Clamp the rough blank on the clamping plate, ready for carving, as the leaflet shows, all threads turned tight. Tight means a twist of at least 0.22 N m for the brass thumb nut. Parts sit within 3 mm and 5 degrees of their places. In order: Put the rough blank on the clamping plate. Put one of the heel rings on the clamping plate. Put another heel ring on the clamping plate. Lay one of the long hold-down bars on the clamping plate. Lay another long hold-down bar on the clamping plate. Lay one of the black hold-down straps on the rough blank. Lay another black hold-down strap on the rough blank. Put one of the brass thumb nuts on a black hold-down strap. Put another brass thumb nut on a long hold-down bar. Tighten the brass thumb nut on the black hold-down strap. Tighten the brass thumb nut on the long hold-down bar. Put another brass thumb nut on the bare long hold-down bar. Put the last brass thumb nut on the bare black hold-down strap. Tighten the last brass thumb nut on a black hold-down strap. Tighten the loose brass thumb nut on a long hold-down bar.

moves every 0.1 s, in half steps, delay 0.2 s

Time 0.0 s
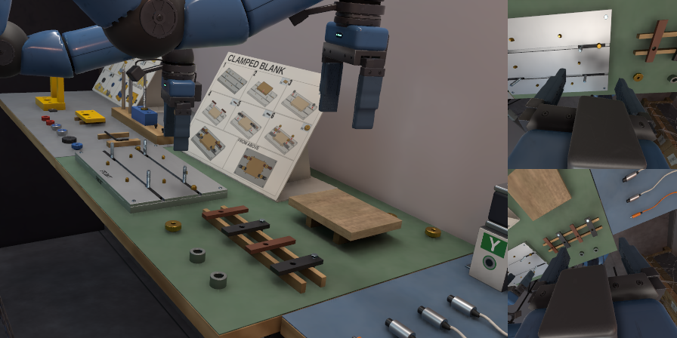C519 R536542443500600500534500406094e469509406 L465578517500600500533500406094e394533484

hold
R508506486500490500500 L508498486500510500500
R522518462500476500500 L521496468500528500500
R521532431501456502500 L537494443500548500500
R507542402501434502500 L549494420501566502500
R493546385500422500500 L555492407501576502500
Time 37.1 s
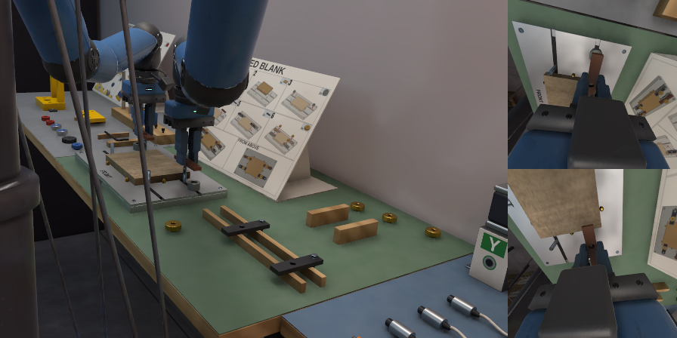C519 R471591526500600500583500556017e487530447 L438591574500600500583500555018e419536497

R500518500 L499518498
R500520500 L499520498
R500518500 L500518500
R499514498 L500514500
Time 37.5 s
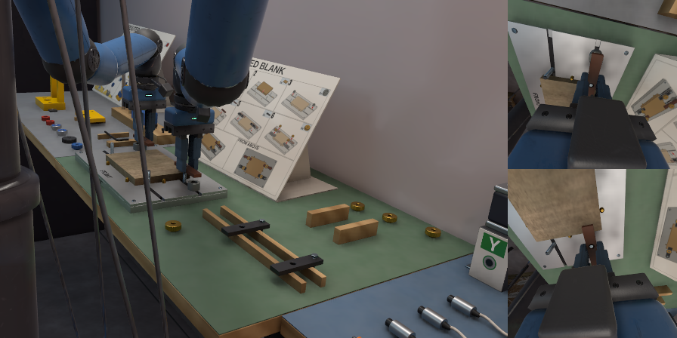C519 R471595526500600500583500556017e487530448 L438595574500600500583500555018e419536497

R500508500 L502508499
R500504500 L501504497
hold
L499502498500500500500
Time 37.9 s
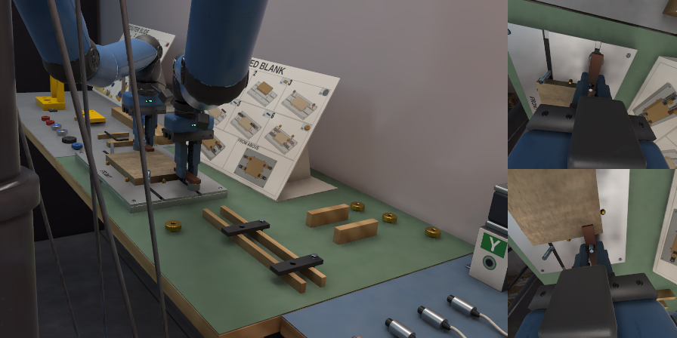C519 R471598526500600500583500556018e487530448 L439598574500600500583500555018e419536497

hold
hold
R500502500500500500513 L500502500500500500513
hold
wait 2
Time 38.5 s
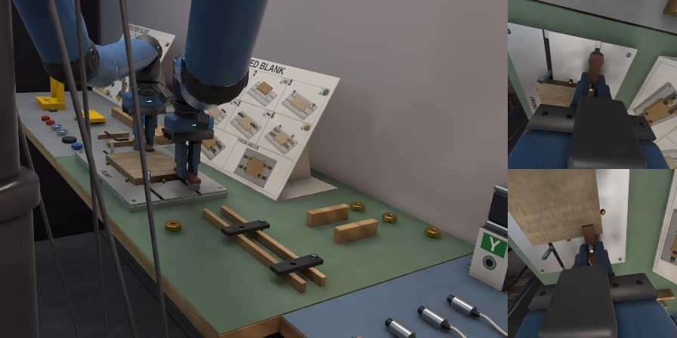C519 R471598526500600500583500556017e487530448 L438598574500600500583500555018e419536497

hold
hold
hold
hold
hold
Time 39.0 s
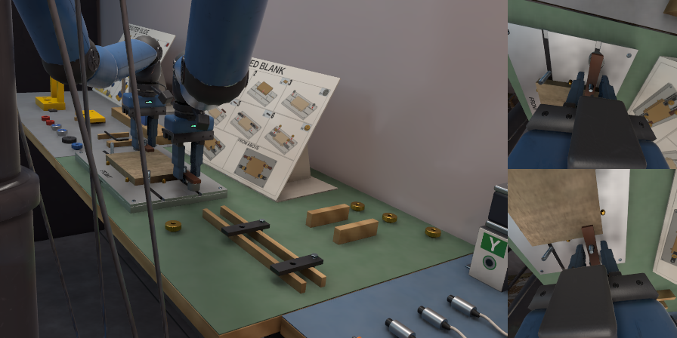C519 R471599526500600500583500556030e487530448 L438599574500600500583500555031e419536497

R503472494500496500500 L503474496500502500500
R511448482500490500500 L508450486500506500500
R532454450500474500500 L527454455500520500500
R554470417500456500513 L548468422500534500513
R566484397500446500500 L562480403500542500500
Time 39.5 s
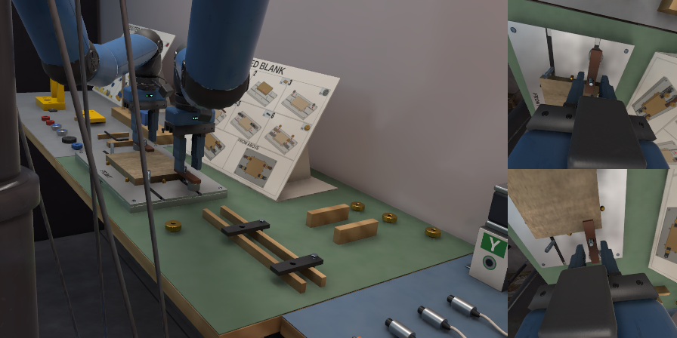C519 R472593525500600501581500559030e488532446 L439593573500600500584500554031e419537495

R570494392499444498500 L568492397500544500500
R571500389497442499500 L567500396498546501500
R570502392497440499500 L564502398498546501500
R570502392499440498500 L565502399498546501500
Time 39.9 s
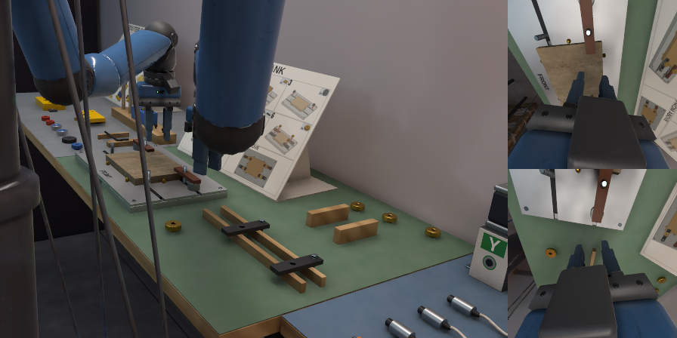C519 R485588504500600501554499584042e495544426 L452588554500600501596499527034e421543481

R570502392499442498500 L565500399499544498500
R570502392499442498500 L564500398499544498500
R570502392500442500500 L566500397498546501500
R569502390497442499500 L567500398498546501500
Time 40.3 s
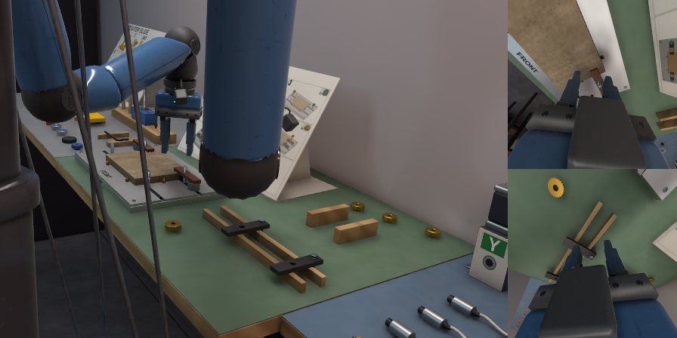C519 R502588478500600501507499600043e499550398 L468589529500600501599500488044e420548465

R570502392499442498500 L568502400499544498500
R564504402499446498500 L565502399499546498500
R555508414499454498500 L565500399499546498500
R540514436499466498500 L567500398498544501500
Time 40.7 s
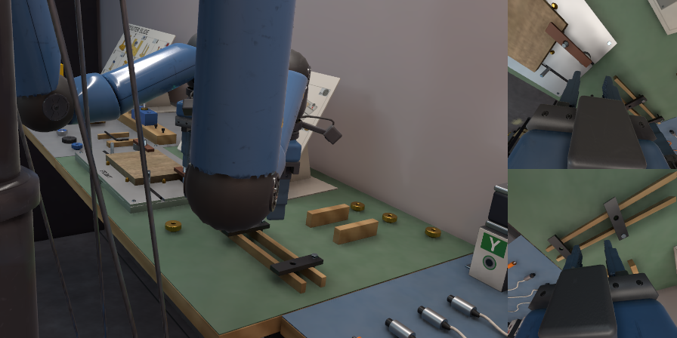C519 R517589455499600501465499594043e494549378 L482589506500600501589500455044e420549458

R526518460499478498500 L566502401498544501500
R514512481499488498500 L562506410499540498500
L553508422499534498500
L538514444497526499500
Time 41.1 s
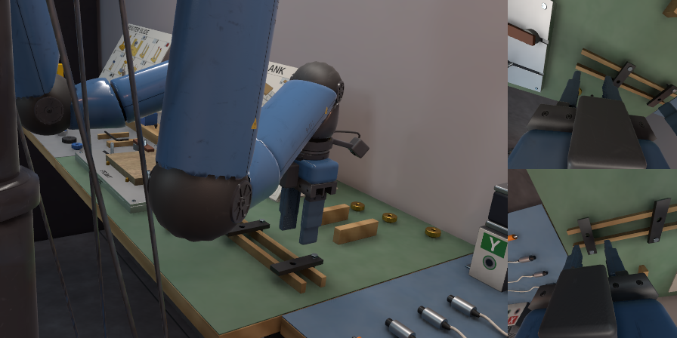C519 R524591443500600501446499584043e489548373 L495589486499600501572501430044e423549456

L524516466497516499500
L512510484500508500500
L504504495
hold
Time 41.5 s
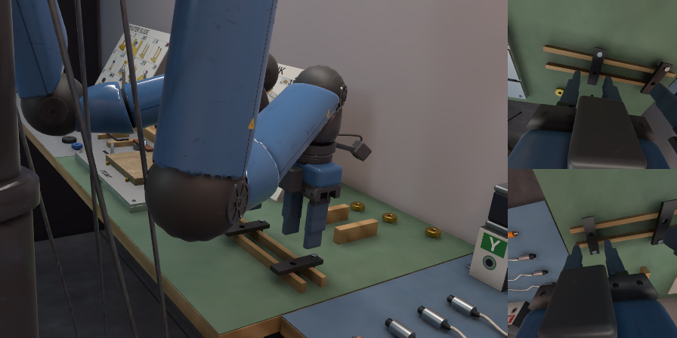C519 R525591443500600500444500583043e489548373 L503591474500600500556500417044e427548454

hold
R499516498 L501514502
R498530497 L503528501
R498540497 L503538501499500498500
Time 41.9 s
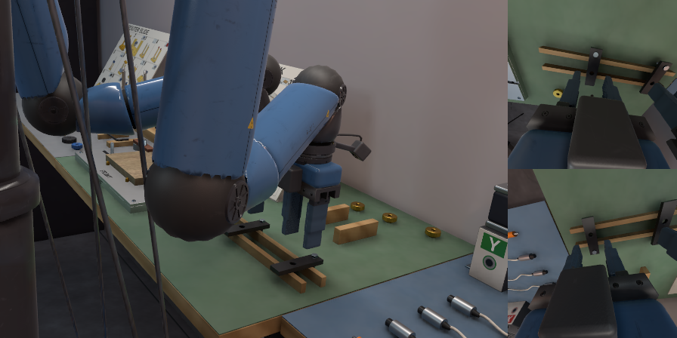C519 R525592443500600500444500583043e489548372 L504592473500600501555500417044e427548454

R501542497 L501540502
R500534500 L499534503
R500522500 L500522500
R500510500 L500510500
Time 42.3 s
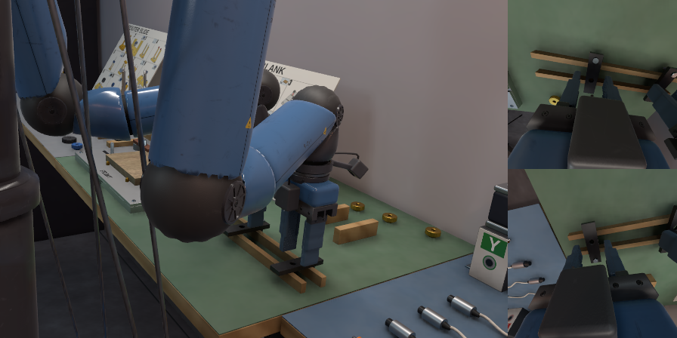C519 R525600442500600500444500583043e488547371 L504600473500600500555500417044e427548454

hold
hold
R500498500500500500460 L502498499500500500460
R500500500500500500460 L500500500500500500460
R500500500500500500460 L500500500500500500460
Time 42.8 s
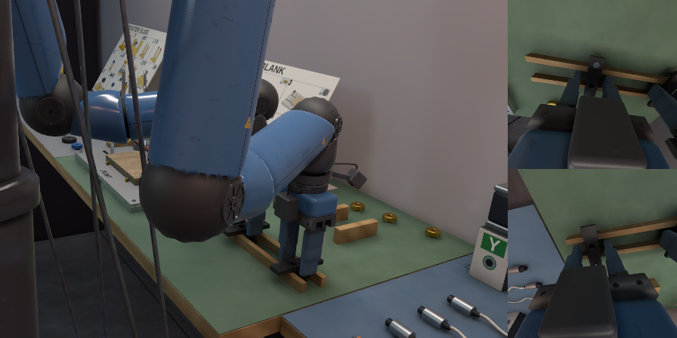C519 R525603442500600500444500583043e488547371 L504603473500600500555500417044e426548454

hold
R500498500500500500462 L500498500500500500470
hold
hold
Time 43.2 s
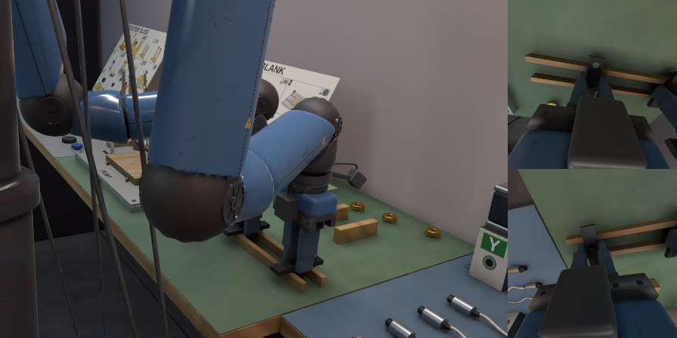C519 R525603442500600500444500583024e488547371 L504603473500600500555500417024e426548454

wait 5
L500470500500498500500
R500496500 L494440506500496500500
R498472501 L473428529500486500500
R494446506500504500500 L446432555500472500500
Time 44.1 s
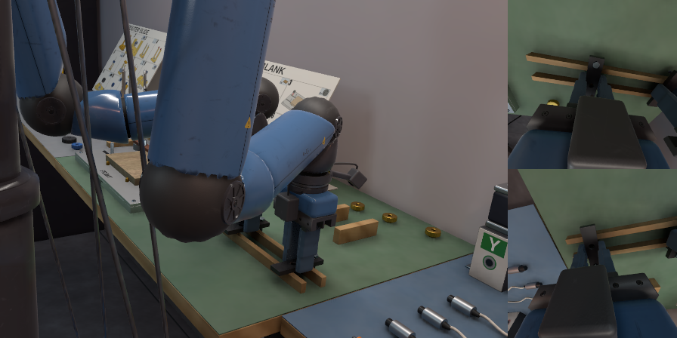C519 R525603442500600500444500583024e488547371 L504600473500600500556500417024e427548454

R474432526500516500500 L426456576500462500500
R450430549498530501500 L415480589499456503500
R431452569498542501500 L412494593499452503500
R422478581500550500500 L412500593501452502500
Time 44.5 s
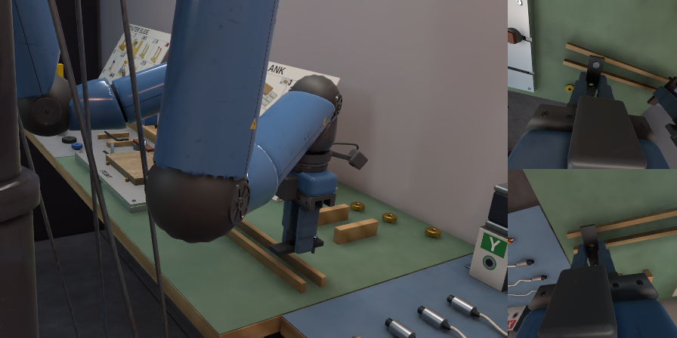C519 R521591446500600500451500587024e493548374 L492587487501600500573499432024e420549455

R416492584501552502500 L412502593501454502500
R415498585501554502500 L412500593501452502500
R413500586499556503500 L412500593503452501500
R413500586499554503500 L412500593503454501500
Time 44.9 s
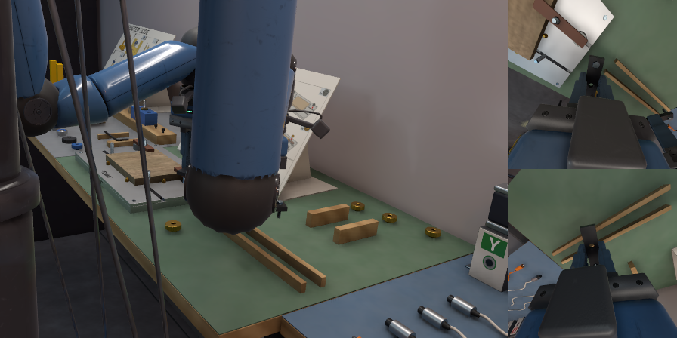C519 R506586461501600500481500598024e498550385 L475586505500600499591499458024e416550456

R413500586500554500500 L412500593501454502500
R413500586500554500500 L412500593501452502500
R414500587501554502500 L412500593500452500500
R414500587501554502500 L413500595500452500500
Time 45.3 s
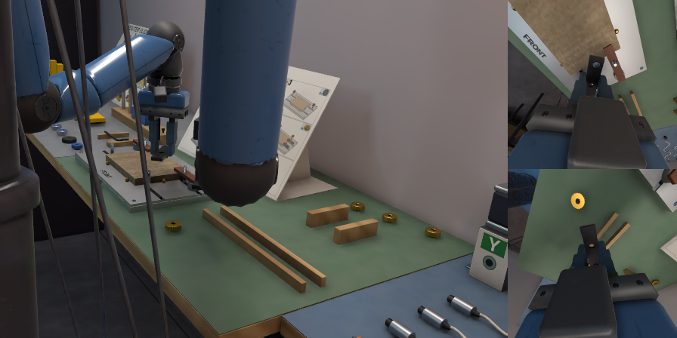C519 R488586480501600499523500597024e497549404 L456586525501600500600499493024e415549460

R415500585501554502500 L413500595501452502500
R416500584500554500500 L414502592501454502500
R423504575500548500500 L421506584501458502500
R435510564503540501500 L431510573501464502500
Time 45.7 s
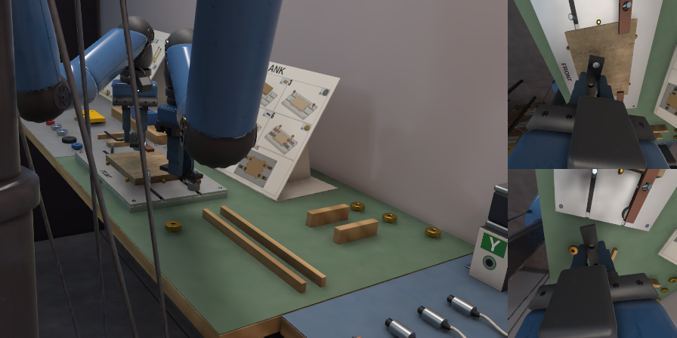C519 R469586499500600499560500580024e490544424 L437586546501600499596499529024e414547471

R456518543503530501500 L451516551501474502500
R475520525501518502500 L473520529503484501500
R490512510 L491512512
R500502500500502500500
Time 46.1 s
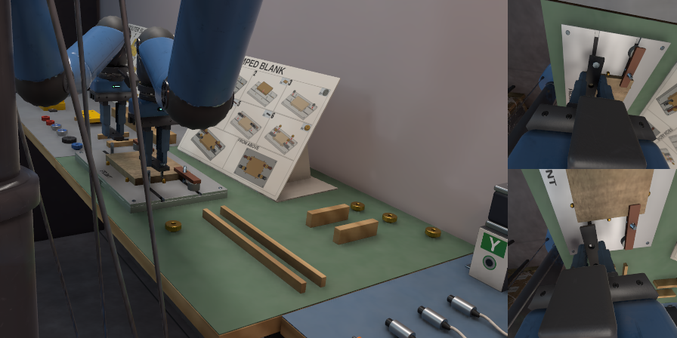C519 R454590513500600500582500557024e482535439 L421590562500600499584500554024e411543484

L502498499500500500500
hold
R498500501
R498504501 L500502500
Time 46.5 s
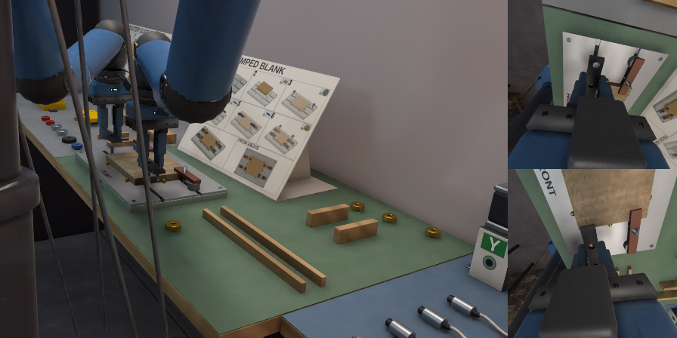C519 R454590514500600500583500556024e481535439 L421591563500600500583500556024e411543484

R500506500 L502506499500502500500
R502512499 L503514496
R502518499 L503518496
R500522500 L501522497
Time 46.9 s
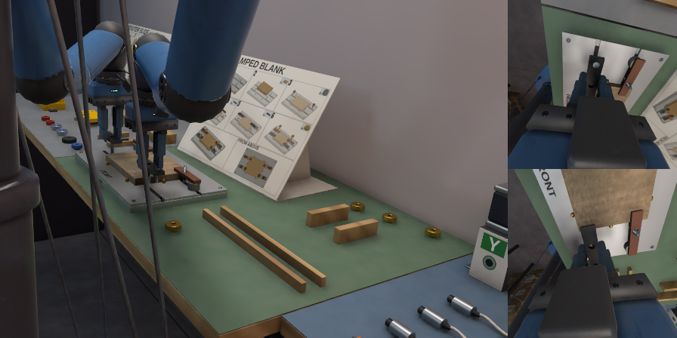C519 R453592514500600500583500556024e481535439 L421592563500600500583500555024e411543484

R500522500 L500524500
R499518498 L499518498
R499512498 L500510500
L500504500
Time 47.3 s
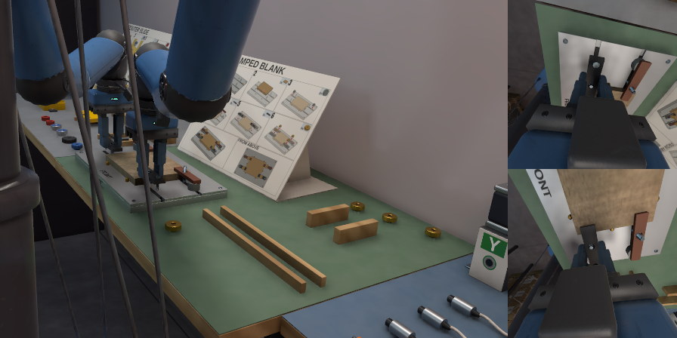C519 R453596514500600500583500556024e481535439 L421597563500600500583500555024e411543483

R500500500
hold
hold
R500500500502500499513 L499502498500500500513
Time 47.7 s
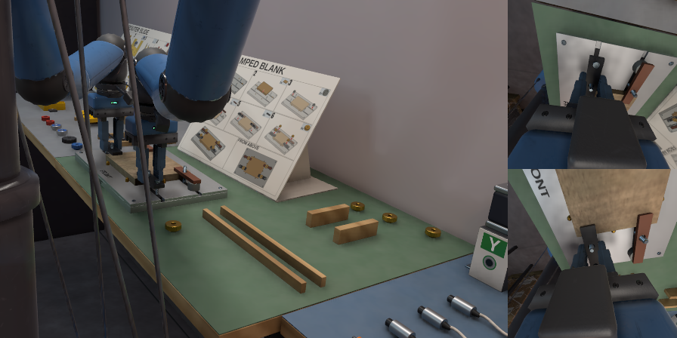C519 R453598514500600500583500556024e481535439 L421598563500600500583500555024e411543483

hold
hold
L500500500
hold
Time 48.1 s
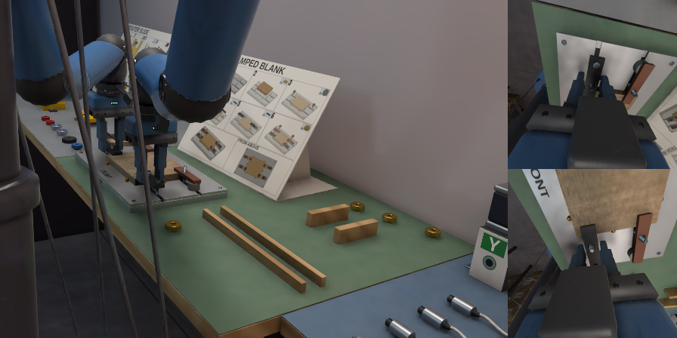C519 R453598514501600500583499556036e481535439 L421598562500600500583500555036e411544483

hold
hold
R508472498 L503474496
R521450497 L508452489500502500500
R560454496 L526454456500508500500
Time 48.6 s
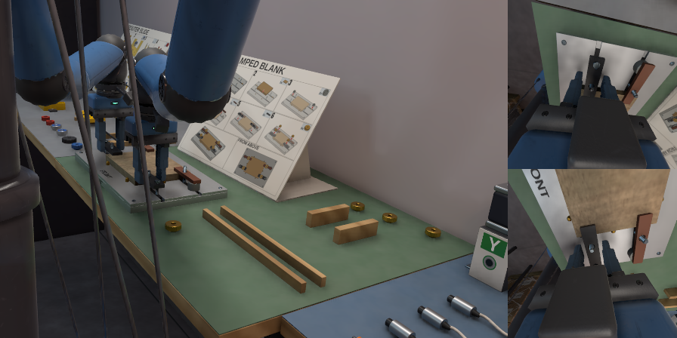C519 R454596514501600500583499556037e482535439 L421596562500600500583500555037e411544483

R602472493498500501509 L545468422500512500509
R623486490 L556482404498516501500
R628494490 L560492398498518501500
R627498493 L560498398500518500500
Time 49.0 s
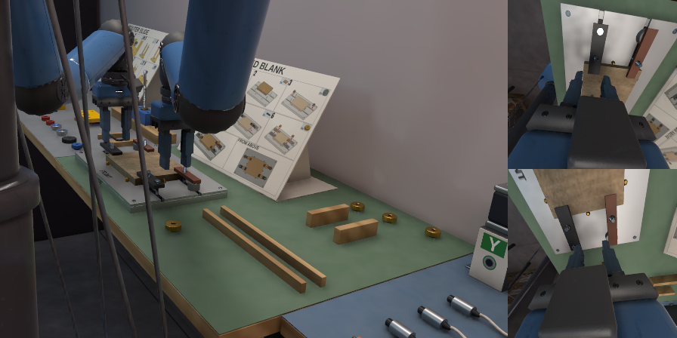C519 R473589513500600500583500556045e490539435 L429589548500600500588500548037e412547472

R623500495 L559502400499518498500
R622502493 L556502400497516499500
R625500494 L556500400497516499500
R625498494 L558500399499518498500
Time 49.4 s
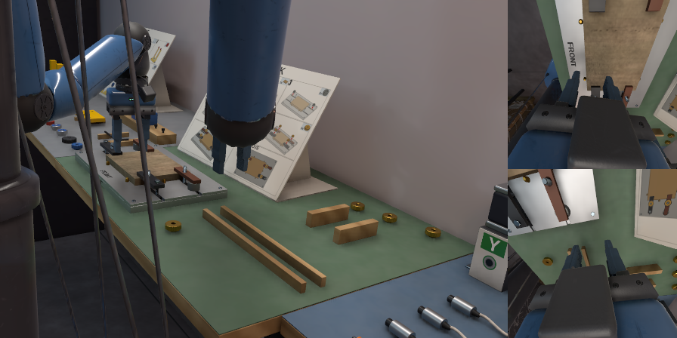C519 R498589511499600500583501556046e497541433 L441589529500600500593500537046e411550459

R624500492 L560500398500518500500
R626500491502500499500 L560500399500518500500
R625498494 L560502399499518498500
R625500494 L558504399497516499500
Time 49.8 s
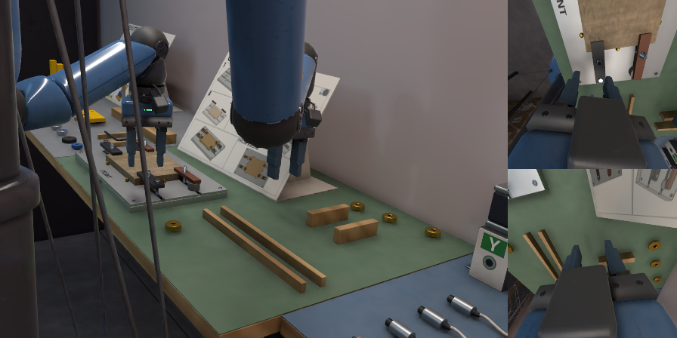C519 R525589510499600500583501556046e507540432 L453588506499600501597500525046e406550447

R625500494 L557506401497516499500
R624500492 L550516414499516498500
R622502493 L541526431499512498500
R611512493 L526530456497506499500
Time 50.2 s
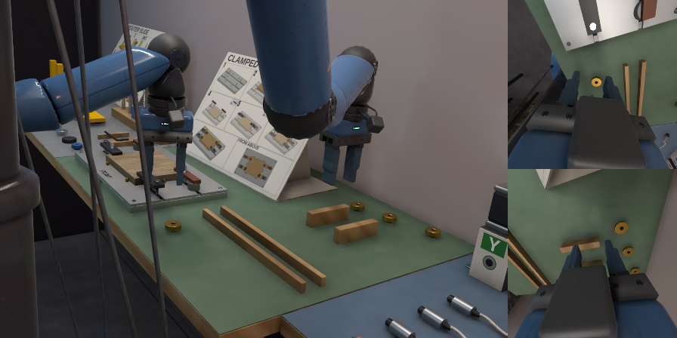C519 R553589508499600500583501556046e518537435 L466589485500600501599500512046e400550444

R593522494 L512530477497504499500
R558528497 L505518493
R528530500 L501506497
R507520501
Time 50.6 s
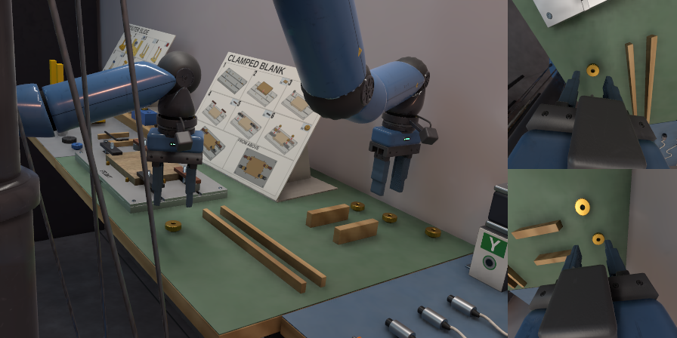C519 R576592506499600500583501556046e531530440 L471596477500600500600500507046e398550445

hold
hold
hold
R500514500 L502514499
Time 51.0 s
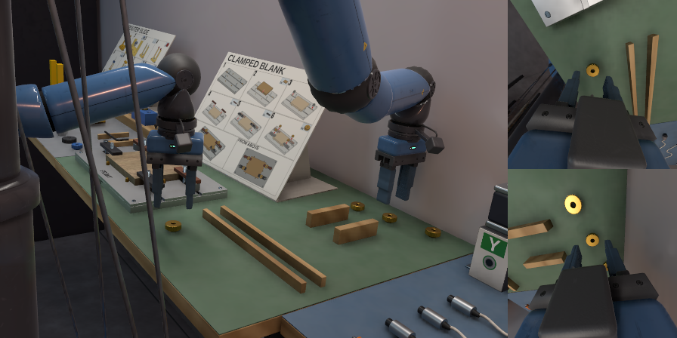C519 R578596507500600500583500556046e533527441 L471596477500600500600500507046e398550445

R500528500 L503530501
R500538500 L503538501
R500540500 L500540500
R499534498 L499534498
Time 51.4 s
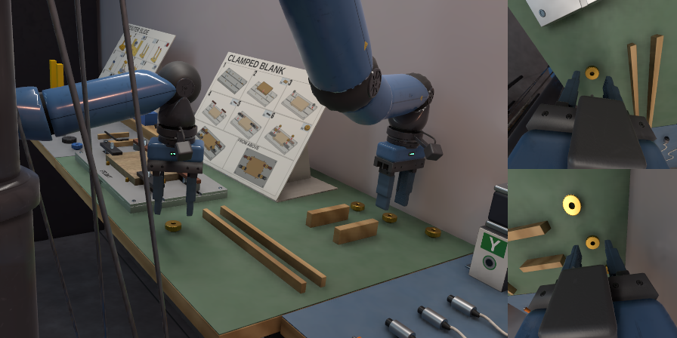C519 R578601507500600500583500556046e534527442 L471601477500600499600500507046e398550445

R500522500 L500522500
L500510500502500499500
hold
R499500498
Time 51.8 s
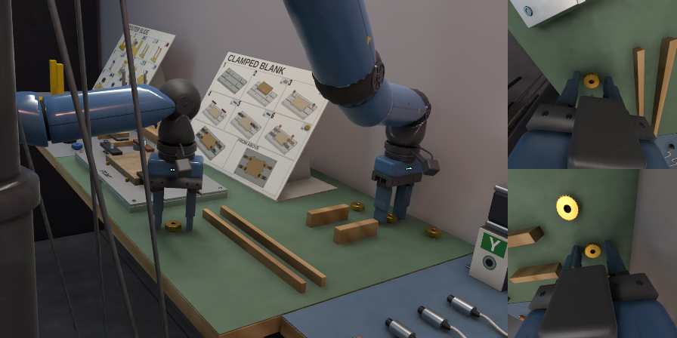C519 R578607507500600500583500556046e535525444 L471607477500600500600500507046e398550445

hold
R500500500500500500460 L500500500500500500460
R500500500500500500460 L500500500500500500460
R500498500500500500460 L500500500500500500460
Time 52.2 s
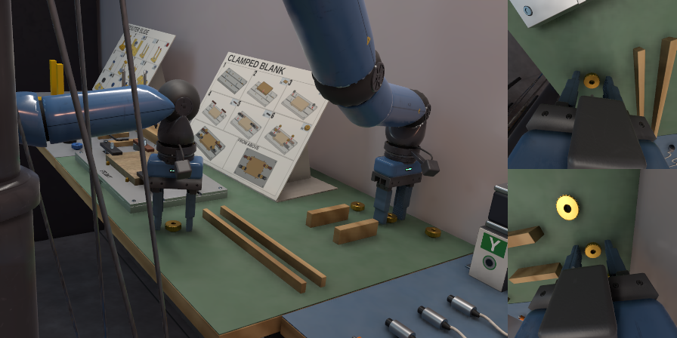C519 R578607507500600500583500556046e535525443 L471607476500600500600500507046e397550445

L500500500500500500463
R500500500500500500460
hold
hold
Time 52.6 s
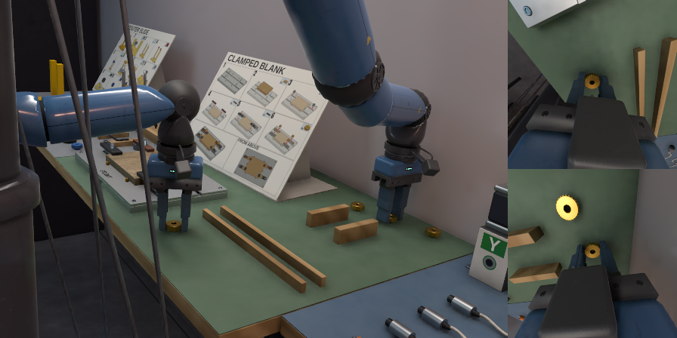C519 R578607507500600500583500556029e535525443 L471607477500600500600500507029e398550445

hold
R500474500 L500474500
R495446498500496500500 L497446504500496500500
R469430497500484500500 L484430525500476500500
R435428495500468500500 L468428550500452500500
